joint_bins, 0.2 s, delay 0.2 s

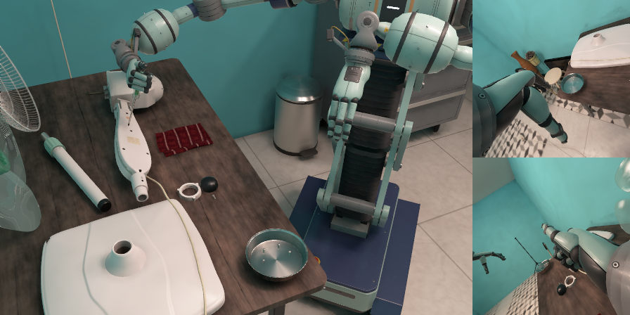R joints 19 76 -31 51 -5 84 145, 454 -558 243, 4 97 -24, 98 1 20, 0, tips 69 93 80, 23 42 62, 5 39 57, -12 39 57. L joints 92 14 -81 107 56 -99 87, 518 -42 298, 0 0 -100, -100 0 0, 96, tips 15 12 123, 21 -106 124, 4 -106 125, -13 -107 122. Torso joints 391. Camera 1496 97 982, -71 -29 -64, -38 93 0

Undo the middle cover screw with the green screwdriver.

100 149 114 161 205 98 79 0 128 128 128 128 128 128 128 128 128 128 128 128 128 128 128 127 128 128 127 255 128 128 128 128 128 128 128 128 128 128 128 128 128
